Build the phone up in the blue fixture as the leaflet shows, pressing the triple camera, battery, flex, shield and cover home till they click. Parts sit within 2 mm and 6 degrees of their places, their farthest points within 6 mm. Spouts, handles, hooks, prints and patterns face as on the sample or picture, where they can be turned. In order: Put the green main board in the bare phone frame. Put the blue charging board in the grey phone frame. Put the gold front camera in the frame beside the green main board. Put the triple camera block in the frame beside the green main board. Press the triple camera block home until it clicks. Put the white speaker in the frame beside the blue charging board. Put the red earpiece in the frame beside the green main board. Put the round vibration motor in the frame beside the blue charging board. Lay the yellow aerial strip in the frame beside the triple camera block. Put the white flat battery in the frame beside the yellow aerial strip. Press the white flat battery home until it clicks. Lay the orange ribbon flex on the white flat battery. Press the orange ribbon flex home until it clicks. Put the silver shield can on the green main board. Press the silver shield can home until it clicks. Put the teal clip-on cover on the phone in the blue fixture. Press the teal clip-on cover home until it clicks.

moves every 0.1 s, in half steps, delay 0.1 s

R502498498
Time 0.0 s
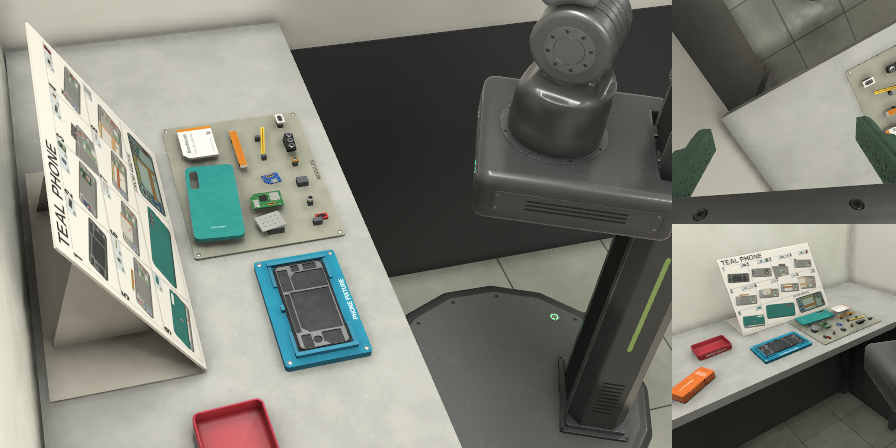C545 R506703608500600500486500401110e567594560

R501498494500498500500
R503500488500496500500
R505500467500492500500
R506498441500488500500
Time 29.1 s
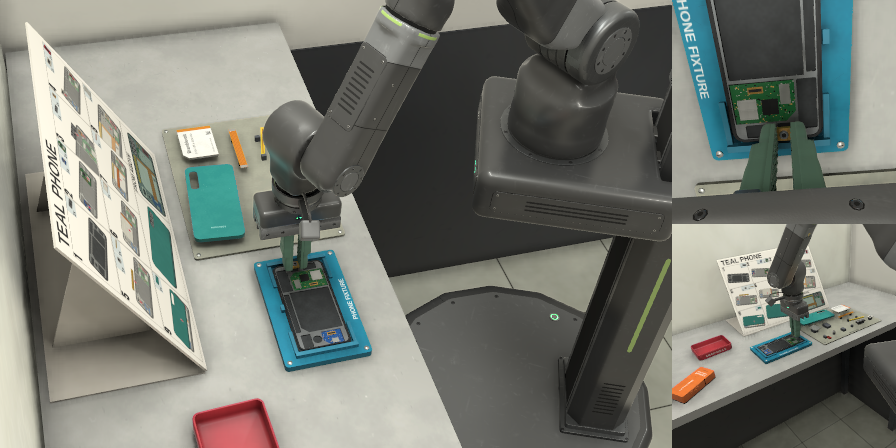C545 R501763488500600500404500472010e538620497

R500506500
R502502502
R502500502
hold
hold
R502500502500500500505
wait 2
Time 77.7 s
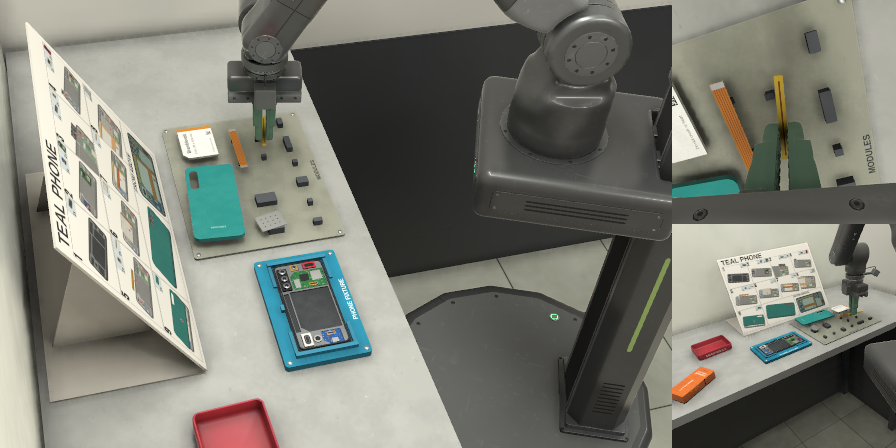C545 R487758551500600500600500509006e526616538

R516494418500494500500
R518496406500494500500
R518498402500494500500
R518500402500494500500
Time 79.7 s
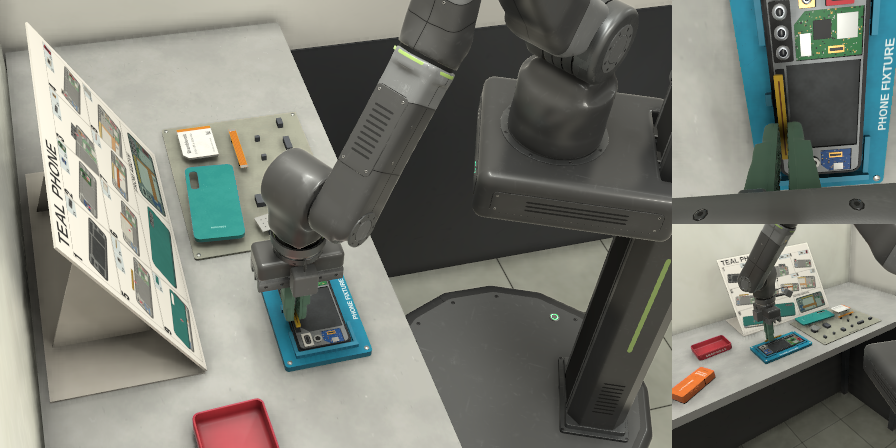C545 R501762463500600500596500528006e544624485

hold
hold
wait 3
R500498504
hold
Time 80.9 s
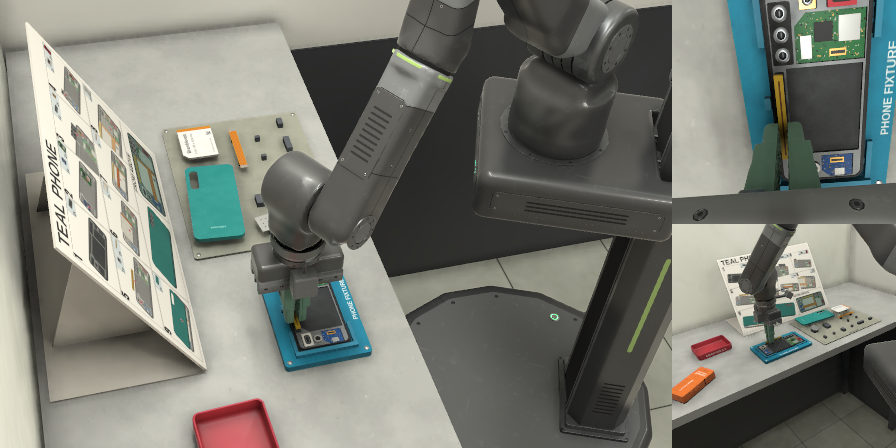C545 R501763464500600500596500528006e543625485

R500506502
R500502502500500500500
hold
hold
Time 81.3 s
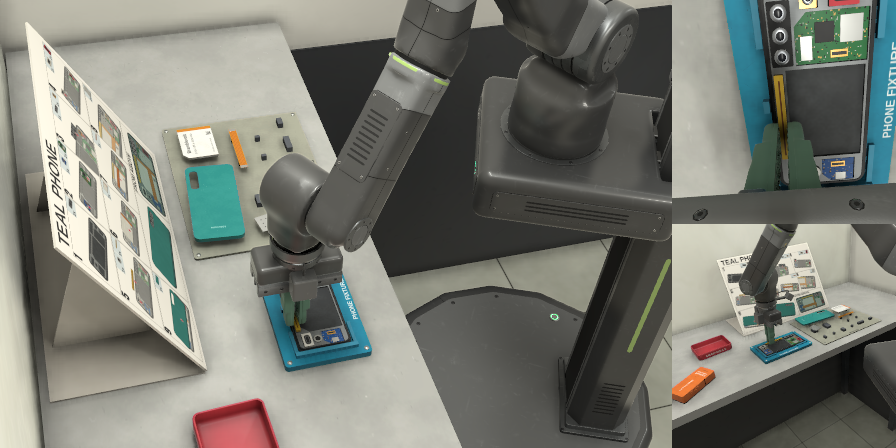C545 R501764464501600500596500528006e543625484

R500500502500500500510
R500500502500500500504
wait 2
R500502500
hold
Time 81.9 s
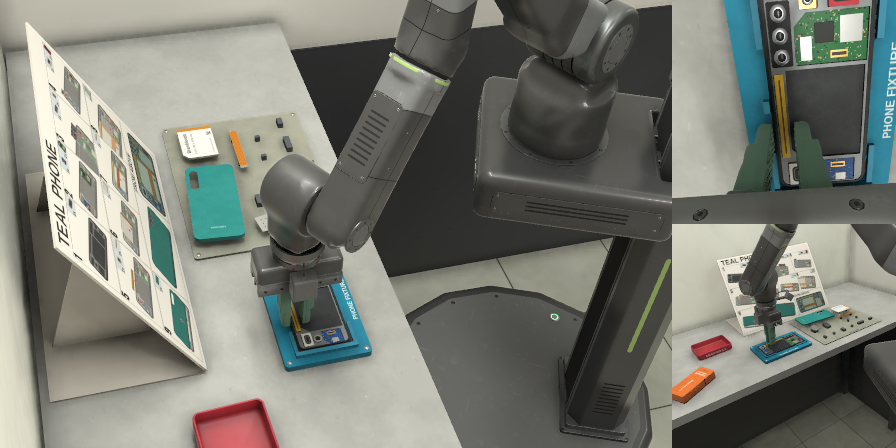C545 R501764464500600500596500528009e543625484

R502498502
R502494502
R502488502
R502488502
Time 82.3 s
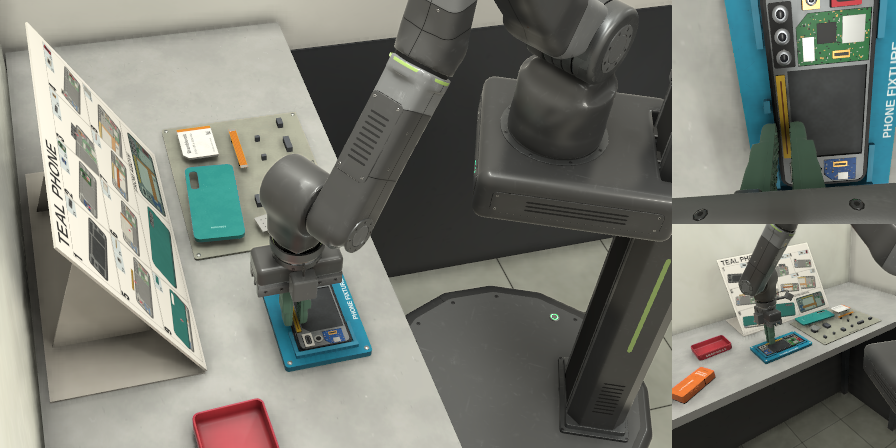C545 R501764464500600500596500528009e543625484

R500492502
R500496502
hold
R502498502
hold
R502496500500500500540
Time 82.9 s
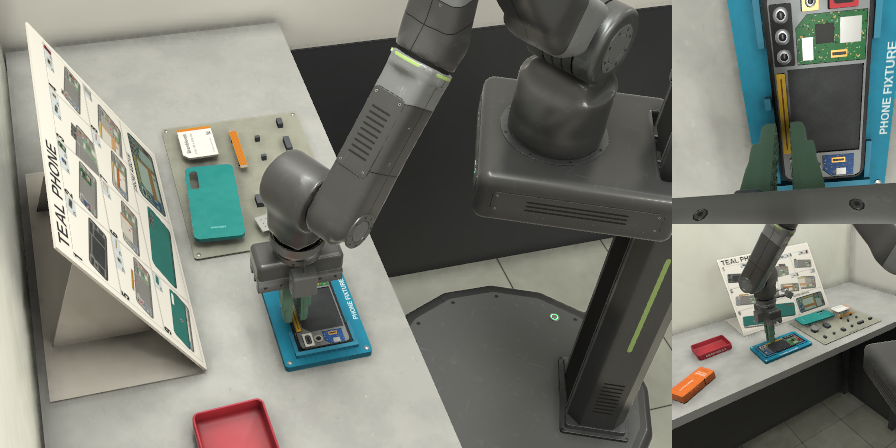C545 R501762464500600500596500528009e543624485

R500490502500502500540
R499482506500506500540
R494478521500516500540
R486478536500526500540
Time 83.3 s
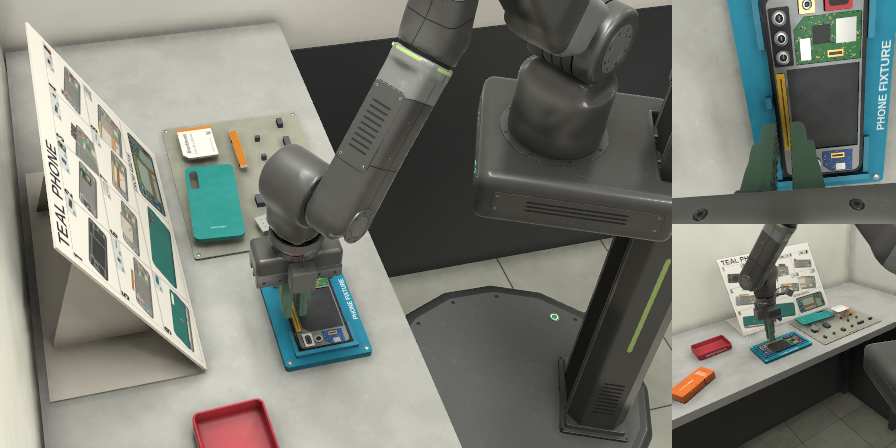C545 R501759466501600500598499522030e544622487

R478486557500532500540
R469494572500536502529
R466498578500538502500
R466498582500538500500
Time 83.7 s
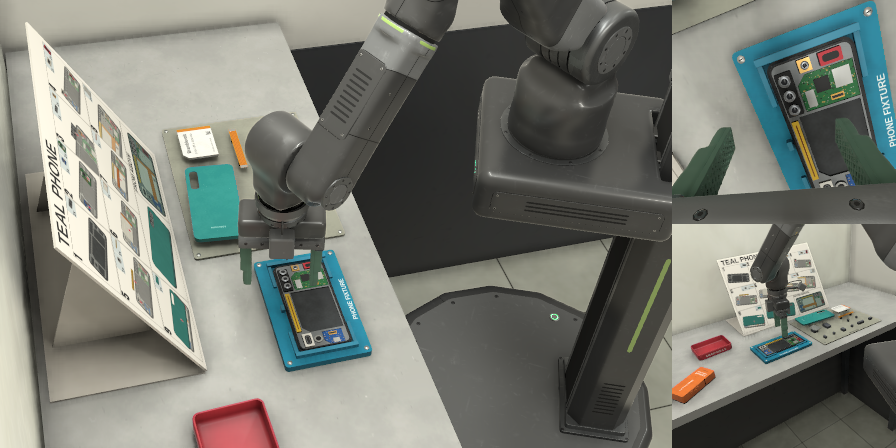C545 R494758480500600500600500495079e539620496

R464498582500536500500
R464500582500536500500
R466500582500536500500
R466498582500536500500
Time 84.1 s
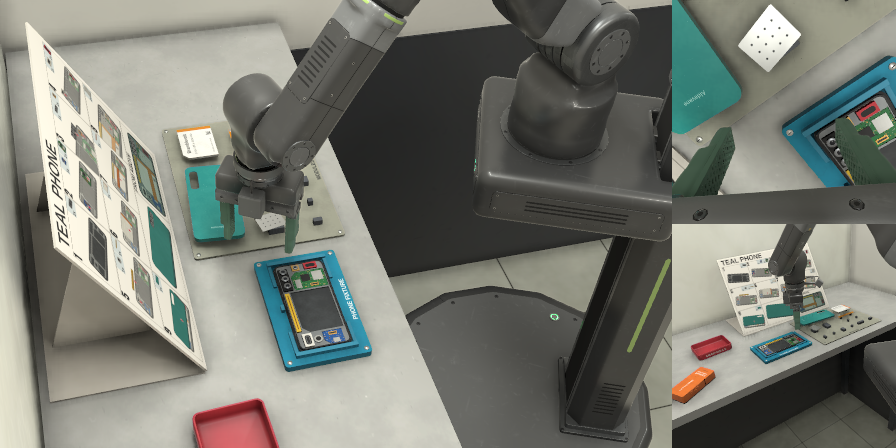C545 R486758498500600499595499468079e532619506

R466498582502538502500
R466498582502538502500
R466498580500536500500
R466498582500536500500
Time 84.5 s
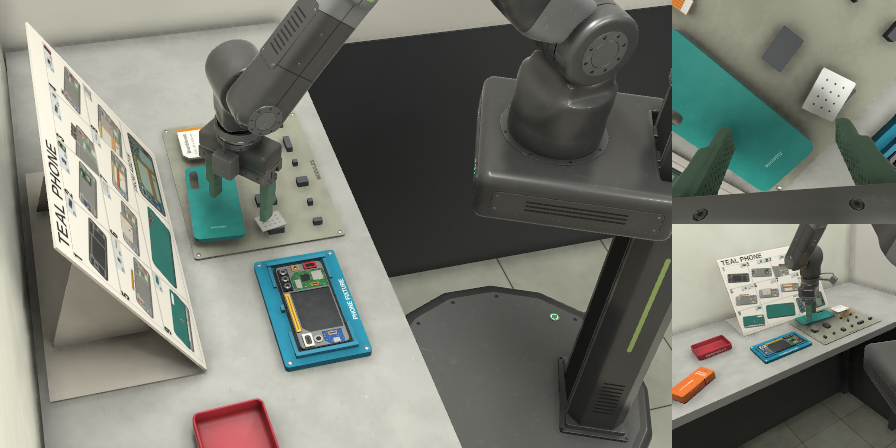C545 R478758516500600500582500442079e527620517

R466500582500536500500
R466498582500536502500
R466498582502536502500
R466498580502536500500
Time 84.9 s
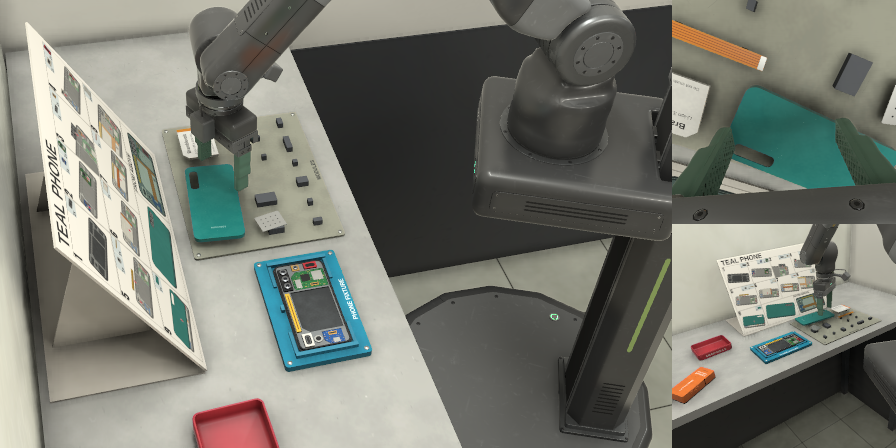C545 R471758531500600500565500424079e523621525

R466500580500538500500
R466500578500538500500
R473500565500536500500
R481504548500532500500
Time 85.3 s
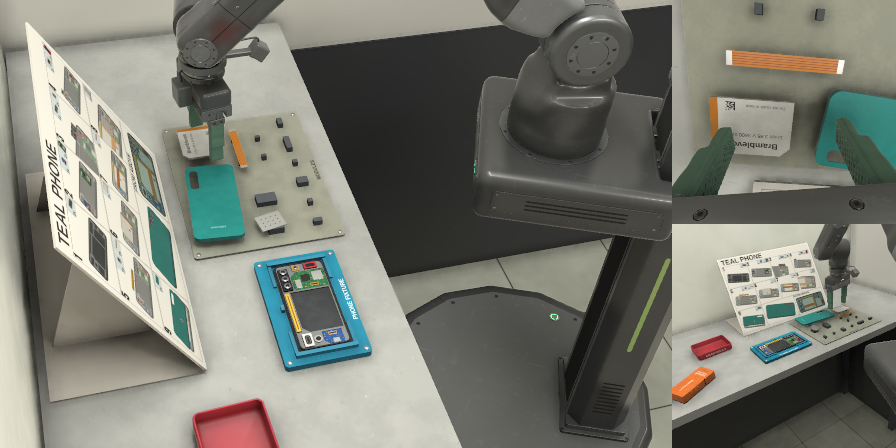C545 R463758550500600499538499407079e517625538

R491510527502520502500
R497516510502510502500
R500516500
R500510500
